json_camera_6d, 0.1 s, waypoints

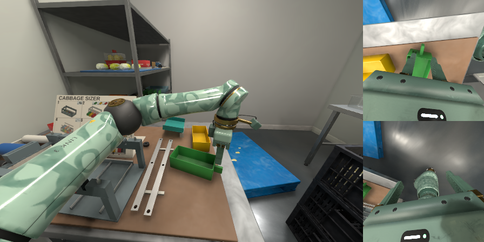R 418 132 102, -1 90 43, 58 35 -73, 110. L 132 123 423, -1 91 41, -39 38 -84, 38. Base. Head 25 25. Camera 394, 0 -91 -42
{"right": {"position": [0.418, 0.132, 0.102], "rotation": [0.812, -0.243, 0.530, 0.583, 0.353, -0.732], "gripper": 0.110}, "left": {"position": [0.132, 0.123, 0.423], "rotation": [0.921, 0.169, -0.350, -0.389, 0.378, -0.840], "gripper": 0.038}, "base": [0.000, 0.000, 0.000], "head": [0.439, 0.438]}

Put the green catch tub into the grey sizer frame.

{"right": {"position": [0.425, 0.132, 0.101], "rotation": [0.814, -0.246, 0.527, 0.581, 0.348, -0.735], "gripper": 0.110}, "left": {"position": [0.134, 0.124, 0.425], "rotation": [0.921, 0.167, -0.351, -0.389, 0.384, -0.837], "gripper": 0.038}, "base": [0.000, 0.000, 0.000], "head": [0.442, 0.441]}
